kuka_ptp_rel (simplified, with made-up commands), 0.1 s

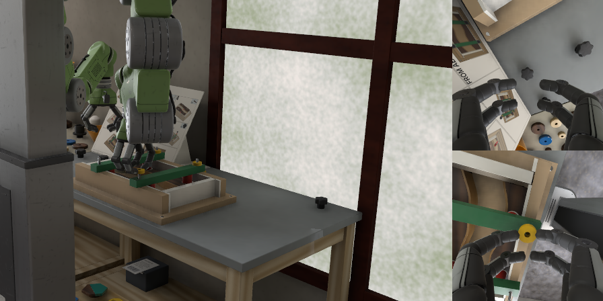R joints -58 -42 47 101 130 134 -8, 211 7 881, 0 0 -100, -96 -27 0, 22, tips 18 -19 131, 18 19 130, -18 11 127, -18 -11 127. L joints 34 1 20 91 120 148 58, 406 420 893, 0 -1 -100, -89 45 0, 33, tips 18 25 130, 18 -24 131, -18 -23 130, -18 24 131. Torso joints 786. Base. Camera -748 -1203 1333, 71 66 -24, 68 -73 4

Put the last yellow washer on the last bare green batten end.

R: PTP_REL {A1 0.02, A2 0.41, A3 -0.87, A4 -0.13, A5 0.70, A6 -1.04, A7 0.68}
R: GRIP(7.6)
L: GRIP(32.9)
